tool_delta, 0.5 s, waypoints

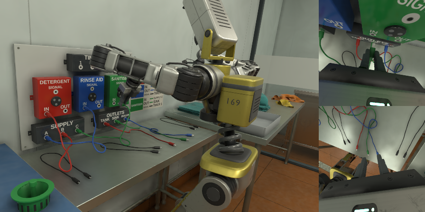R 187 182 1255, -30 93 -21, 16 26 95, 30. L -170 268 1107, -39 87 32, 64 0 77, 14. Base. Camera 460, 2 24 97, 100 -8 0

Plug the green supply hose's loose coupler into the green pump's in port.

R500500500 L500500500500500499486 B500500500
